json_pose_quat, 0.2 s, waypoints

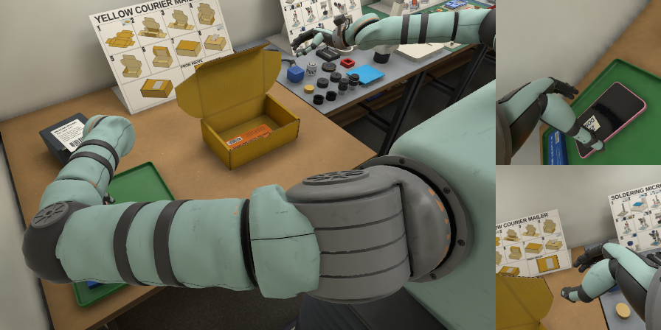R 659 -246 186, 37 76 -53, 90 -44 0, 40, tips 12 13 104, 18 65 106, 3 66 105. L 540 442 62, -1 0 -100, -4 -100 0, 81, tips 12 10 103, 18 -89 104, 3 -89 105. Base. Camera -10 404 647, 57 -40 -72, -58 -82 0
{"right": {"position": [0.659, -0.246, 0.186], "rotation": [0.257, -0.743, -0.462, -0.410], "gripper": 0.040, "thumb": [0.012, 0.013, 0.104], "index": [0.018, 0.065, 0.106], "middle": [0.003, 0.066, 0.105]}, "left": {"position": [0.540, 0.442, 0.062], "rotation": [0.000, 1.000, -0.020, -0.004], "gripper": 0.081, "thumb": [0.012, 0.010, 0.103], "index": [0.018, -0.089, 0.104], "middle": [0.003, -0.089, 0.105]}, "base": [0.000, 0.000, 0.000]}

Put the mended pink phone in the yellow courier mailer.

{"right": {"position": [0.658, -0.247, 0.186], "rotation": [0.258, -0.742, -0.464, -0.410], "gripper": 0.039, "thumb": [0.013, 0.013, 0.104], "middle": [0.003, 0.065, 0.105]}, "left": {"position": [0.539, 0.441, 0.062], "rotation": [-0.001, 1.000, -0.022, -0.003], "thumb": [0.013, 0.010, 0.103]}, "base": [0.001, 0.000, 0.000]}
